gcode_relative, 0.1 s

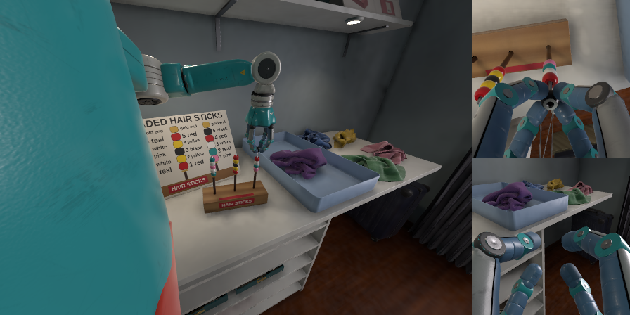R 321 -28 146, 85 53 -1, 38 -61 -70, 30, tips 0 -22 123, 22 0 123, 0 21 123, -22 0 123. L 419 421 206, 0 1 -100, 96 29 1, 12, tips 0 12 123, 13 0 123, 0 -14 123, -12 0 124. Base. Head 58 28. Camera 124 77 409, 47 75 -47, 85 -53 0

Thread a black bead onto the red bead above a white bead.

T1 G91 G1 X0.0 Y0.0 Z0.0 A0.0 B0.0 C0.0 S29.4
T2 G91 G1 X-0.3 Y-0.3 Z-1.5 A0.0 B0.0 C0.0 S0.0
